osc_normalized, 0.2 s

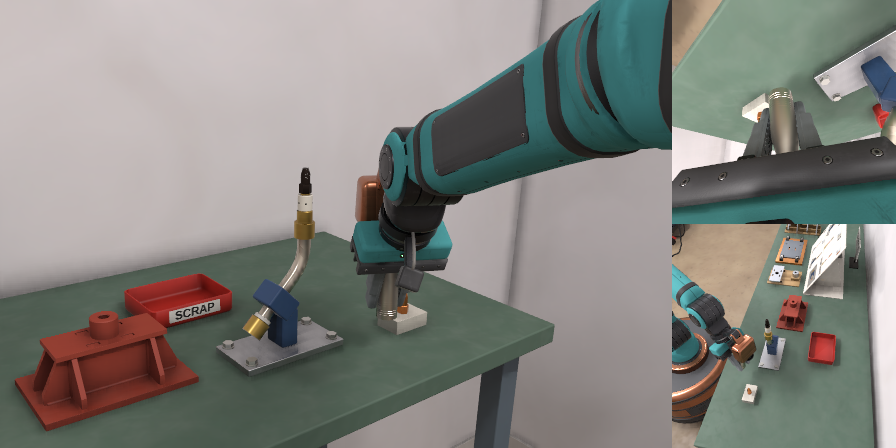R 560 -193 876, 45 -17 -88, 36 93 0, 26. Camera -84 340 1222, 78 -55 -29, -56 -82 3

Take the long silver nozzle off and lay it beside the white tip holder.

[-0.009, 0.001, -0.096, 0.000, 0.000, 0.000, 1.00]
